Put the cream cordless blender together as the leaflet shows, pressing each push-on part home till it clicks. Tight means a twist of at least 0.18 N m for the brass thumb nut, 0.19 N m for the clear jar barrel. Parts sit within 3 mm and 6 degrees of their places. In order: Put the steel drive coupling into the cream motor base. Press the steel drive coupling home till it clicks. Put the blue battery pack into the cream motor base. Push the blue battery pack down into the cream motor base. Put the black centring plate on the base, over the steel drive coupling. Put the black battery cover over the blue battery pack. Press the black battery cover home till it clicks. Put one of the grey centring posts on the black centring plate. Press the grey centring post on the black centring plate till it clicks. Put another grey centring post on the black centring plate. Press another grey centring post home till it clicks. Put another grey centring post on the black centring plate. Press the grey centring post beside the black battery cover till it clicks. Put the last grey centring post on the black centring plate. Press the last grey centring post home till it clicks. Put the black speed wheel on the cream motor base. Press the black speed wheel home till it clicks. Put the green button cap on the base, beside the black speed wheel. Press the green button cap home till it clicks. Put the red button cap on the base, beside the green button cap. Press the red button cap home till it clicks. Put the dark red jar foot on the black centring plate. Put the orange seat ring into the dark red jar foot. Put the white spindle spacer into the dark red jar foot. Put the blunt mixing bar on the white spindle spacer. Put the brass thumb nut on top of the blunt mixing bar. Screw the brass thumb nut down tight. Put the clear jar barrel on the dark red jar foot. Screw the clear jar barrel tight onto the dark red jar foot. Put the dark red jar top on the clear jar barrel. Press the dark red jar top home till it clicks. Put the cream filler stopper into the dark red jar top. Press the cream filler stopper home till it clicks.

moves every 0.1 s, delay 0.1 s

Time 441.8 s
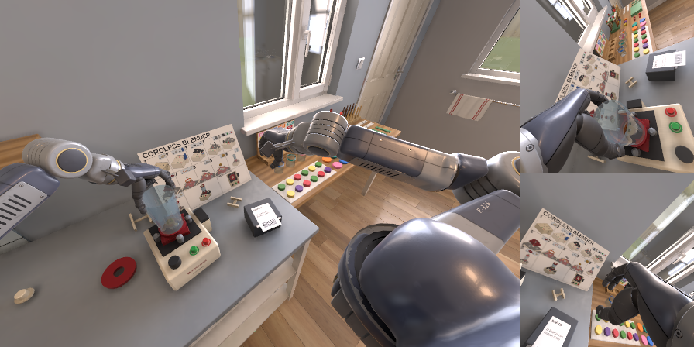C539 R507579368483594529456467584038t515520624i524574626m506574625r490540566l478539560e602551308 L426596343500600500463500407088t516504624i524400626m506402625r490460566l479461560e387561248 E467539

L501499498500511500500l501500497
Lt495488501r500500497
Lr500500497l501499497
Lt493488501r500500497
L501499498500502500500t493488501r500500497l500500498
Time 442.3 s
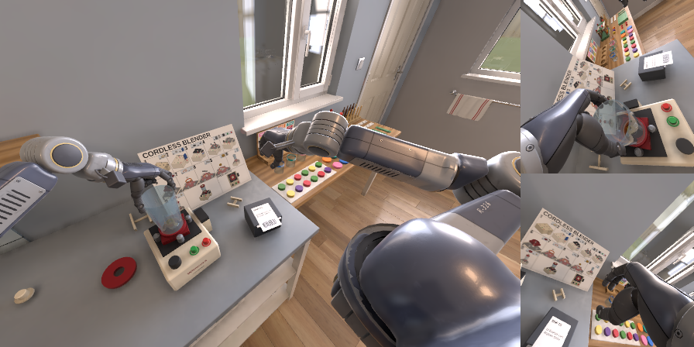C539 R507579368483594529456467584038t515520624i524574626m506574625r490540566l478539560e603551308 L426596343500600500453500412086t518503625i522401625m505403625r490460561l479460556e388563249 E467539

L501499498500508500500t492488501r500500497l500500498
L500499498500514500500
L499499499500516500500r500499498l500499498
L499500499500517500500
L499500499500517500500t490488500i501506501m502506500l500499498e507501509
